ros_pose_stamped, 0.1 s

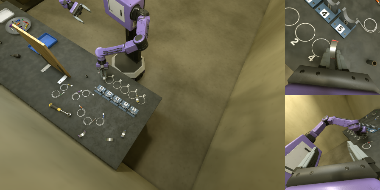R 374 -88 310, -13 99 -11, 90 7 -42, 94. L 573 267 45, 35 33 -88, 68 -73 0, 19. Base. Camera 858 860 1132, -33 -19 -93, -66 75 8
right_pose: {position: {x: 0.3743, y: -0.0884, z: 0.3103}, orientation: {x: -0.599, y: -0.440, z: -0.322, w: 0.586}}
right_gripper: {position: 0.0940}
left_pose: {position: {x: 0.5726, y: 0.2674, z: 0.0449}, orientation: {x: -0.901, y: -0.356, z: -0.232, w: 0.091}}
left_gripper: {position: 0.0194}
base: {forward: 0.0000, left: 0.0000, turn_left: 0.000}

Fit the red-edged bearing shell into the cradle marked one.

right_pose: {position: {x: 0.3736, y: -0.0886, z: 0.3106}, orientation: {x: -0.599, y: -0.440, z: -0.322, w: 0.586}}
left_pose: {position: {x: 0.5743, y: 0.2391, z: 0.0887}, orientation: {x: -0.921, y: -0.301, z: -0.237, w: 0.076}}
left_gripper: {position: 0.0115}
